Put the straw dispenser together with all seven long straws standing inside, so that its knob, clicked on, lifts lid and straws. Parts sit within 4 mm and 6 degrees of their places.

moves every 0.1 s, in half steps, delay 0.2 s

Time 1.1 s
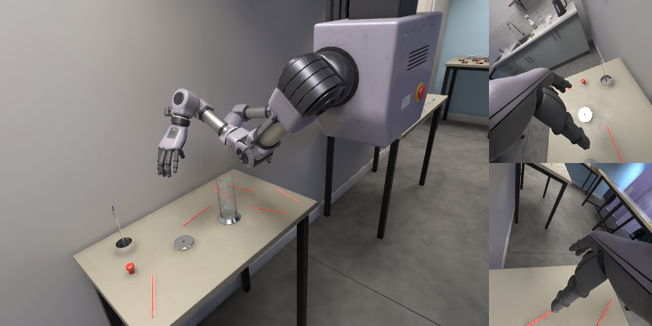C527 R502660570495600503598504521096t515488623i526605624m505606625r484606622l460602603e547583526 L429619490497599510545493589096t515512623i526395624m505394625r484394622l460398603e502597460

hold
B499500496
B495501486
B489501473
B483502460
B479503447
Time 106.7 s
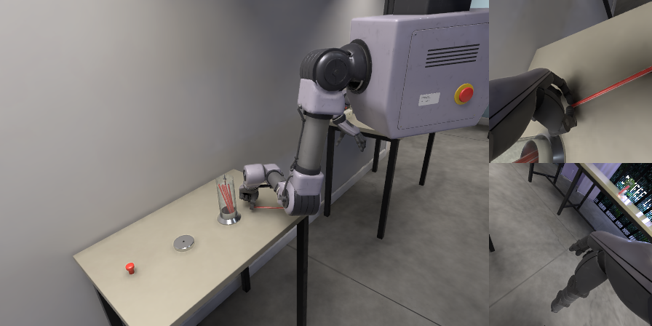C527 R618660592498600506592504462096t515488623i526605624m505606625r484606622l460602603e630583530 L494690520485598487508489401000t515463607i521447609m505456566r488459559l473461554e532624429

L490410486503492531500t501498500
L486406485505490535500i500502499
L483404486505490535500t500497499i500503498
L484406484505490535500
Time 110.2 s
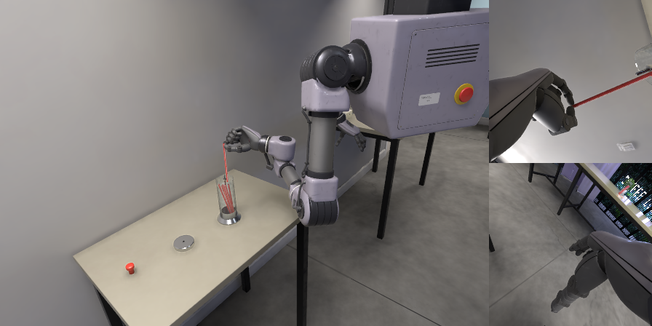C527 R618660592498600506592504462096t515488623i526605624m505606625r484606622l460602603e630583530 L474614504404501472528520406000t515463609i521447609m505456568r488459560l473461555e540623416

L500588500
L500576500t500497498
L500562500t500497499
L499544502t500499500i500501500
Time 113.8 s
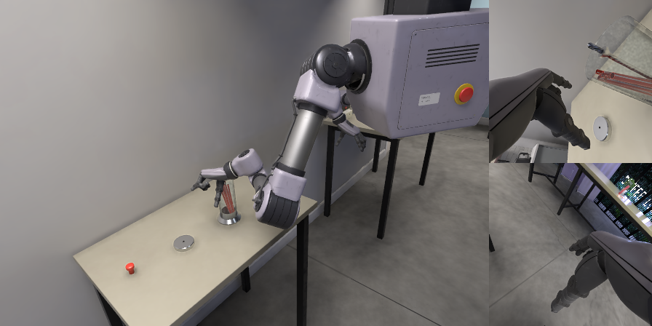C527 R618660592498600506592504462096t515488623i526605624m505606625r484606622l460602603e630583530 L451654484455586477582529450072t515512623i526395625m505457574r489460566l473462559e509609403

L454554468516486470500
L453556469516484470500
L453560467518482471500
L451556468518484474500
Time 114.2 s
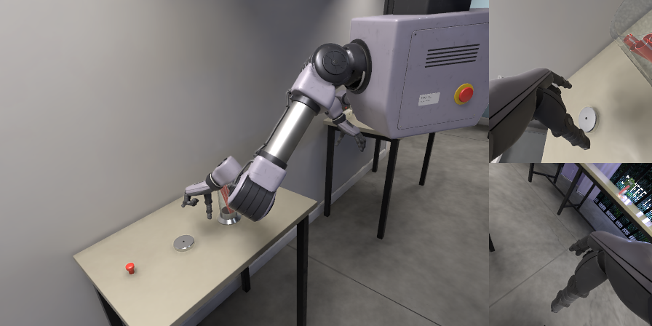C527 R618660592498600506592504462096t515488623i526605624m505606625r484606622l460602603e630583530 L443664478476596483590516460072t515512623i526395625m505457574r489460566l473462559e498600399

L456550472519484477500
L461542475517486483500
L474528482512490489500
L485516490509494494500
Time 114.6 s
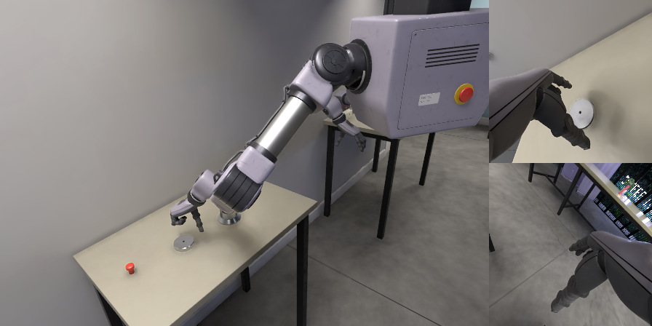C527 R618660592498600506592504462096t515488623i526605624m505606625r484606622l460602603e630583530 L434676472496600495596503473072t515512623i526395625m505457574r489460566l473462559e491593399

L493508495
hold
hold
hold
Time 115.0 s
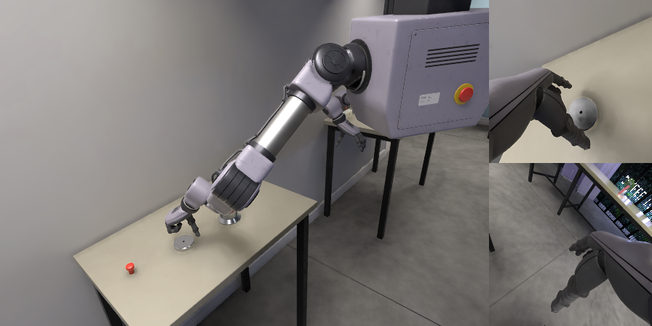C527 R618660592498600506592504462096t515488623i526605624m505606625r484606622l460602603e630583530 L431679470500600500597500477072t515512623i526395625m505457574r489460566l473462559e490593400

hold
Lm500500501
Lm500499512
Lm500491532
Li500499500m500463547
Lm500440538
Lm500453519
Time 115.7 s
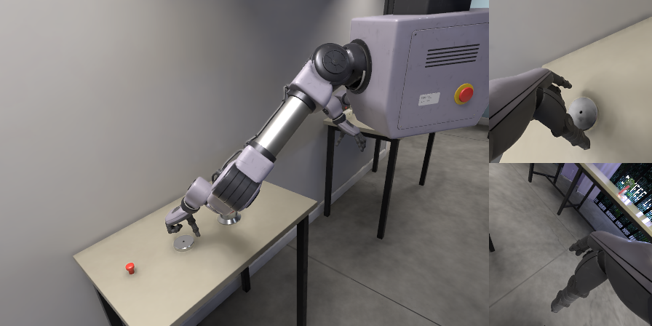C527 R618660592498600506592504462096t515488623i526605624m505606625r484606622l460602603e630583530 L431679470500600500597500477073t515512623i526395625m505454596r489460566l473462559e490593400

Lm500471502
Lm500488499
hold
hold
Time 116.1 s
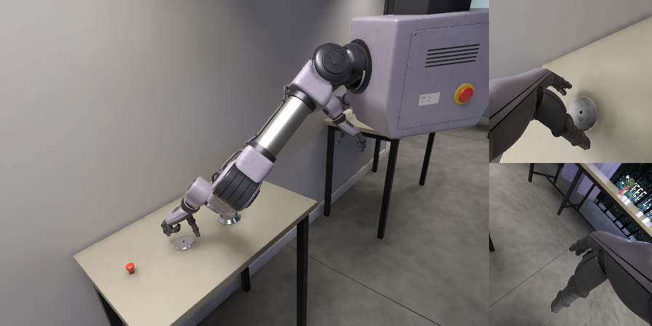C527 R618660592498600506592504462096t515488623i526605624m505606625r484606622l460602603e630583530 L432679470500600500597500477096t515513623i526396625m505399625r489460566l473462559e490593400

hold
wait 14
L500508500t500495501i500503500m500504500
L500516500t500493502i500501500m500502500
L502526501t500489503i500503501m500504501r500500499l500500499
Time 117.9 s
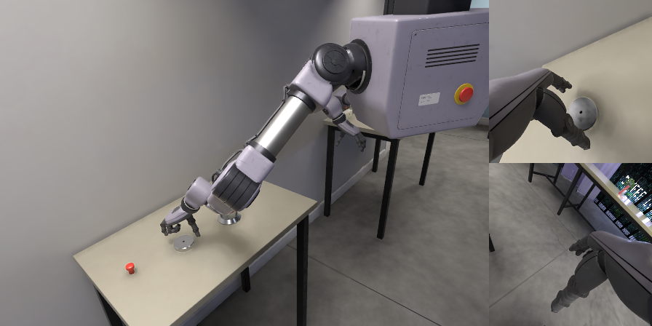C527 R618660592498600506592504462096t515488623i526605624m505606625r484606622l460602603e630583530 L431679470500600500597500477096t515512623i526396625m505394625r489460566l473462559e490593400

L500532503t500498500i500499499m500503500r500500501l500500501
L502534501t500497500i500497499m500503500r500501500l500501500
L500530500t500493501i501500500m500504500r500500498l500500498
L500522500t500499500i500497499m500502500r500500501l500499500
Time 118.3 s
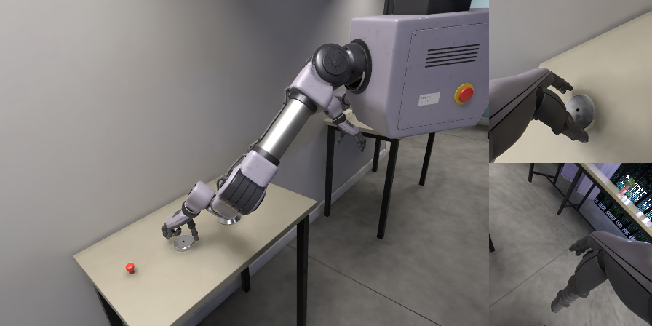C527 R618660592498600506592504462096t515488623i526605624m505606625r484606622l460602603e630583530 L431685470500600500597500477090t516504625i525401626m505398626r489460565l473462559e494598402

L500514500t499497500i500499499m500505500r500500501l500500501
Li500499499m500505500
Li500498499m500505500
Lt500498499i500497498m500505500
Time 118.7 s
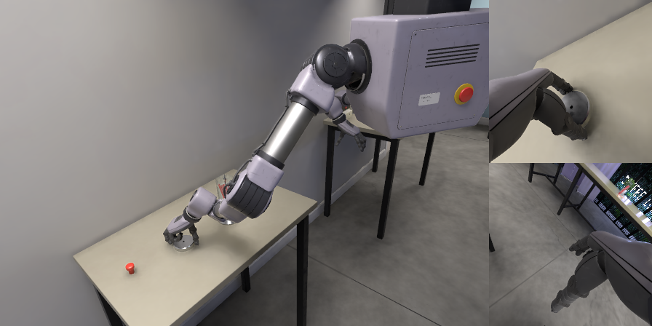C527 R618660592498600506592504462096t515488623i526605624m505606625r484606622l460602603e630583530 L432690470500600500597500477083t515501625i525403627m505403625r489460566l473462559e497602405

L500500500t500498499i500496498m500505500
Lt500497500i501491498m500505500
Lt500495500m500505500
Lt500498500m500501500
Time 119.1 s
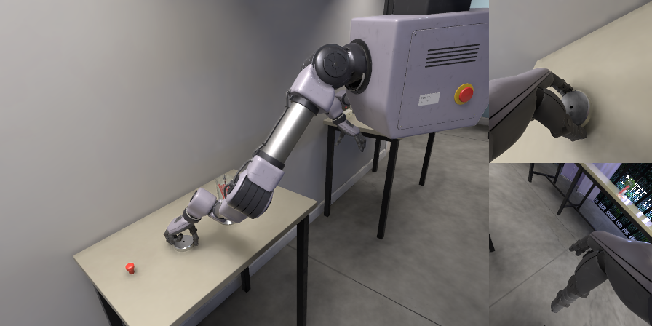C527 R618660592498600506592504462096t515488623i526605624m505606625r484606622l460602603e630583530 L432690470500600500597500477077t515498624i525405627m505408625r489460566l473463560e497602405

Lt500494501i500499500m500502500r500500499l500500499
Lt500489501i500503501m500505500r500500497l500500498
Lt501484500i500505501m500508499l500500497
Li500505501r500500497
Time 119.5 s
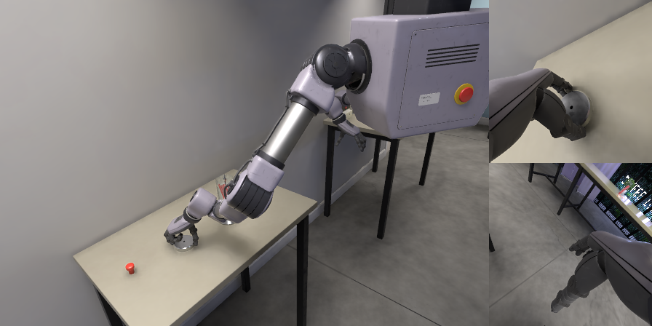C527 R618660592498600506592504462096t515488623i526605624m505606625r484606622l460602603e630583530 L432690470500600500597500477078t515497625i525399626m505409625r489460566l473463559e497602405

Lt500488500m500510499r500500497l500500497
L500498500i500502500m500512499r500500497
L500490500m500513499r500500497l500500498
L500480503t500489499r500500497l500500498
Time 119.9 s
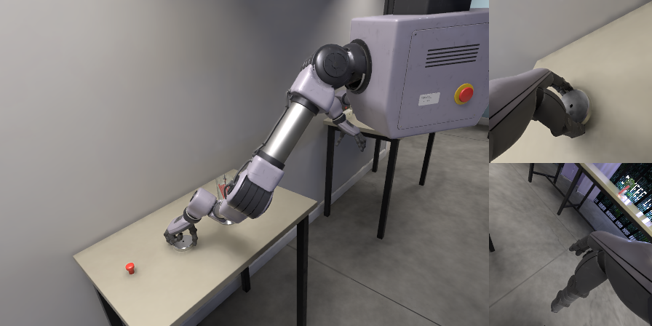C527 R618660592498600506592504462096t515488623i526605624m505606625r484606622l460602603e630583530 L432690470500600500597500477072t515493625i525404627m505407625r489460562l473463556e497602405

L504460508498496499500
L512438518497492498500r500499497l500499498
L519424528496488499500
L530414538493486500500
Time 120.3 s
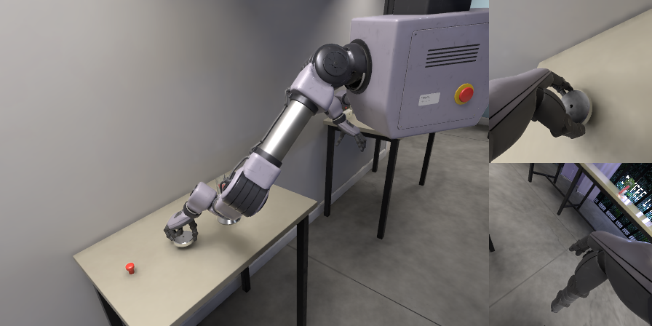C527 R618660592498600506592504462096t515488623i526605624m505606625r484606622l460602603e630583530 L433681472500600499598499480072t515493624i525405627m505408625r489460558l473463554e493597402

L538410544490486500500r500499499l500499498
L541408546488488504500
L544408545488492506500
L544410545490496508500r500498499l500499499
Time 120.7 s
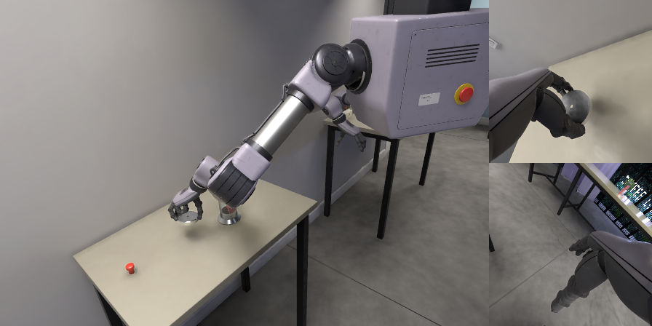C527 R618660592498600506592504462096t515488623i526605624m505606625r484606622l460602603e630583530 L439665479500600494599500489072t515493624i525405627m505408625r488459556l473461552e488592403

L550412547493498507500
L556418549497500505500
L563430549502502501500
L568442550508502496500
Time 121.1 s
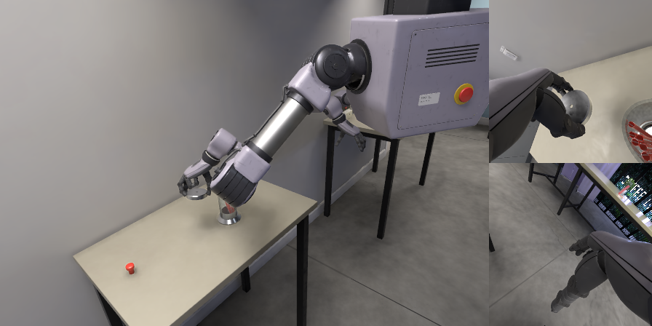C527 R618660592498600506592504462096t515488623i526605624m505606625r484606622l460602603e630583530 L449646489494599488600505491072t515493624i525405627m505408625r488457555l472460551e488596409

L567458547512502494500
L557474537515502493500
L543486525512502494500
L527492514508502496500
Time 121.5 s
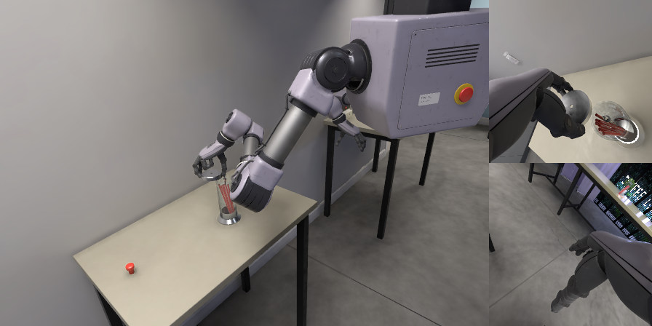C527 R618660592498600506592504462096t515488623i526605624m505606625r484606622l460602603e630583530 L463635499497600495599503490072t515493624i525405627m505408625r488457555l472460551e498608419

L513498506
L503500502501500498500
hold
hold
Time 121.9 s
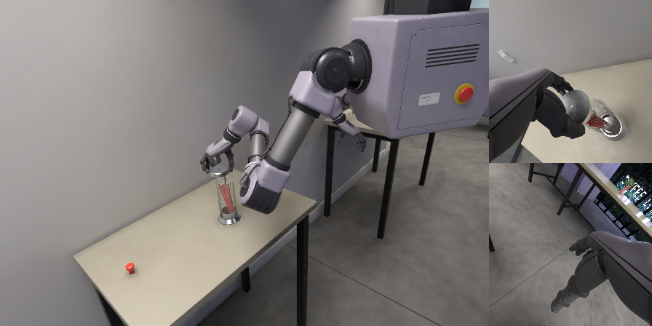C527 R618660592498600506592504462096t515488623i526605624m505606625r484606622l460602603e630583530 L469634502500600500599500489072t515493624i525405627m505408625r488457555l472460551e504613422

hold
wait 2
L504506505
L508514513
L514524522
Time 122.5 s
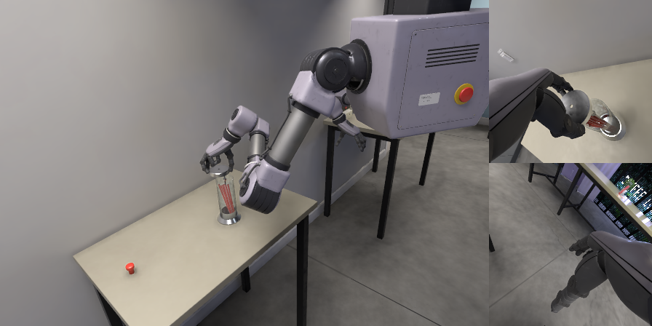C527 R618660592498600506592504462096t515488623i526605624m505606625r484606622l460602603e630583530 L469634502500600500599500489072t515493624i525405627m505408625r488457555l472460551e503612422

L516530523
L513528516
L508526510t499488500l500499500
L502520504
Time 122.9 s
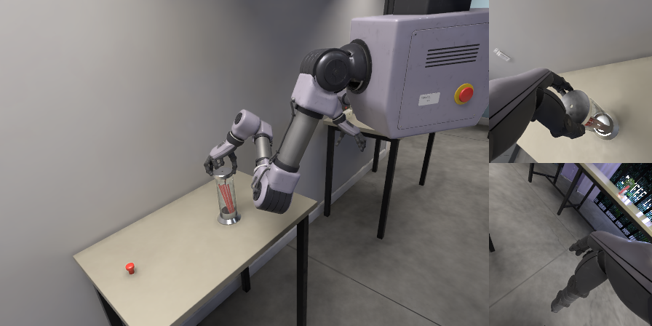C527 R618660592498600506592504462096t515488623i526605624m505606625r484606622l460602603e630583530 L472639506500600500599500489072t515493624i525405627m505408625r488457555l472460551e512618428

L500518500
L500518500
L500518500
L500516500
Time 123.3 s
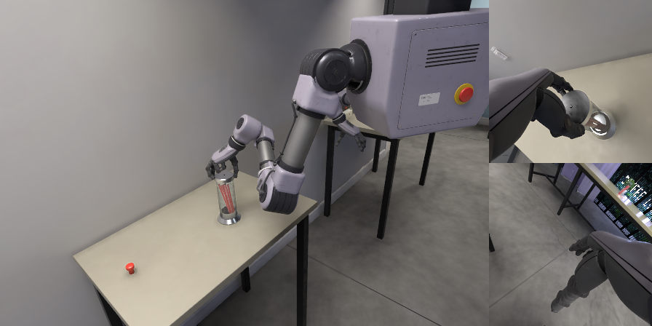C527 R618660592498600506592504462096t515488623i526605624m505606625r484606622l460602603e630583530 L472644507500600500599500489072t514493624i525405627m505408625r488457555l472459551e516620429

L500512500
hold
hold
hold
